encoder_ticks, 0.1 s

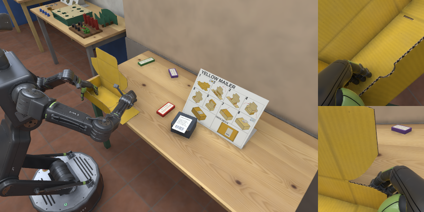R joints 58 53 -80 90 96 -22 27, 535 -143 857, -8 69 -72, 99 13 1, 47, tips 15 16 124, 21 78 126, 4 78 125, -13 78 121, -27 81 109. L joints 20 19 -46 123 4 -99 49, 388 68 821, -8 0 -100, -100 3 8, 91, tips 15 6 124, 21 -100 125, 4 -100 125, -12 -101 122, -28 -100 104. Torso joints 418. Base. Camera -9 -1101 1808, 48 54 -69, 75 -66 0
2708,2650,1138,3076,3143,1801,2355,47,15,16,124,21,78,126,4,78,125,-13,78,121,-27,81,109,2277,2266,1519,3442,2098,918,2602,91,15,6,124,21,-100,125,4,-100,125,-12,-101,122,-28,-100,104,418,0,0,2048

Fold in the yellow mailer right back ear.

2680,2679,1147,3109,3151,1818,2313,47,15,15,124,21,77,125,4,77,125,-12,78,121,-27,81,109,2276,2264,1526,3422,2121,919,2596,95,15,6,124,21,-100,125,5,-108,126,-12,-102,121,-28,-101,104,418,0,0,2048
